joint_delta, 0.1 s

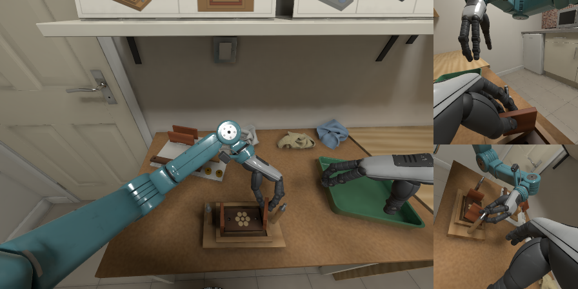R joints 80 82 -54 127 108 -67 -22, 413 -266 192, 0 0 -100, 42 91 0, 96, tips 15 -12 123, 21 106 124, 4 106 125. L joints 61 3 -47 84 89 -88 -14, 396 -87 108, -58 -14 -80, -6 99 -13, 4, tips 13 -37 124, 26 -53 125, 3 -58 126. Torso joints 201. Base. Head 11 43. Camera 196 15 499, 72 13 -68, 18 -98 0

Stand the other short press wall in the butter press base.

L500492506475521490461496t505472487i494512495m502511495 B500500500
